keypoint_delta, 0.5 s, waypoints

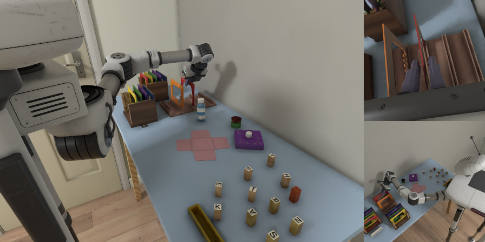R 19 357 1058, -32 76 56, 90 5 43, 16. Base. Camera 491, -2 48 88, 100 5 0

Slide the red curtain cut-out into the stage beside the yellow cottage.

R501477500514502508485500494 B500500500
